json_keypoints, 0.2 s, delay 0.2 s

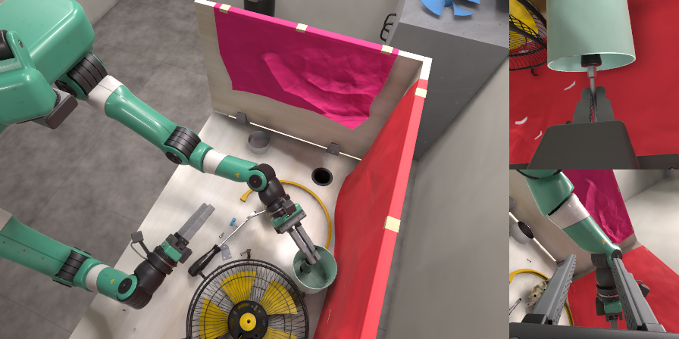R 407 52 984, 26 96 11, 53 -24 81, 48. L 693 67 905, 79 -46 -40, 50 86 0, 5. Base. Camera 641 -187 1714, -20 46 -86, 92 39 0
{"right": {"points": [375.2, -62.9, 970.9, 388.5, 60.3, 956.8, 424.5, 44.1, 1011.8]}, "left": {"points": [598.6, 121.7, 953.5, 699.9, 77.5, 905.1, 687.1, 55.6, 905.1]}, "base": [0.0, 0.0, 0.000]}

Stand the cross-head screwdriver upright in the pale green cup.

{"right": {"points": [375.3, -62.9, 971.0, 388.6, 60.3, 956.8, 424.7, 44.1, 1011.8]}, "left": {"points": [599.0, 121.6, 953.3, 702.9, 82.4, 904.4, 684.7, 51.0, 904.3]}}
